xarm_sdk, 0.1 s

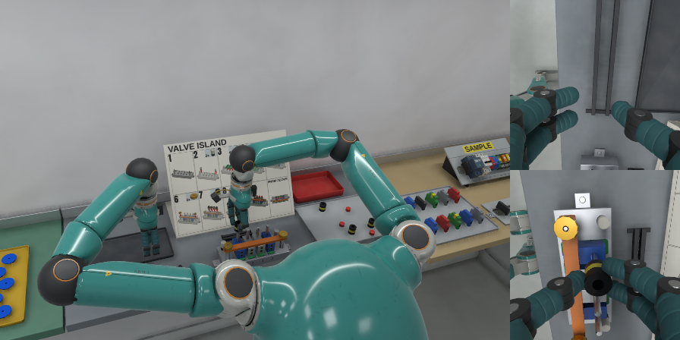R 395 104 137, 4 -1 -100, 100 2 4, 14, tips 0 -16 145, 12 14 146, -12 16 146. L 362 365 154, 0 0 -100, 100 0 0, 28, tips 0 23 145, 12 -22 147, -12 -23 147. Base. Camera -485 438 982, 76 -32 -57, -35 -94 7
right.set_servo_cartesian([394.9, 103.8, 136.9, 177.6, 0.5, 91.0])
right.set_gripper_position(92)
right.move_thumb(0.0, -15.6, 145.1)
right.move_index(11.5, 14.0, 146.5)
right.move_middle(-11.5, 16.5, 146.1)
left.set_servo_cartesian([362.1, 364.7, 154.3, 180.0, 0.0, 90.3])
left.set_gripper_position(191)
left.move_thumb(0.0, 23.1, 145.0)
left.move_index(11.5, -21.9, 146.7)
left.move_middle(-11.5, -22.7, 146.6)
base.move(0.0, 0.0, 0.0)

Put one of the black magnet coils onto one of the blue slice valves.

right.set_servo_cartesian([394.5, 102.8, 133.9, 177.4, 0.4, 91.0])
right.set_gripper_position(3)
right.move_thumb(0.0, -3.7, 140.3)
right.move_index(11.5, 4.3, 142.7)
right.move_middle(-11.5, 8.1, 143.2)
left.set_gripper_position(193)
left.move_thumb(0.0, 22.3, 144.9)
left.move_index(11.5, -22.3, 146.8)
left.move_middle(-11.5, -22.8, 146.5)
base.move(0.0, 0.1, 0.0)
